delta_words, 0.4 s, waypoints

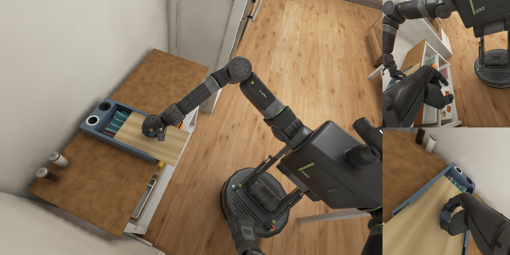R -118 770 426, 1 100 0, -97 1 26, 17, tips 15 31 124, 23 63 125, 6 62 125, -10 43 56, -22 42 51. L 228 691 24, 1 100 0, -15 0 -99, 13, tips 15 -27 124, 15 -67 126, 7 -44 75, -10 -40 66, -22 -39 59. Base. Camera 834, 8 85 53, 100 -9 0

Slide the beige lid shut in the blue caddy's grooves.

R left 75 away 30 tipaway 0 close 15t502515495i498490497m501495497r500499500l501499501 L right 0 tipaway 0 close 1i500501499m500500500r500499499l501500500 B500500500
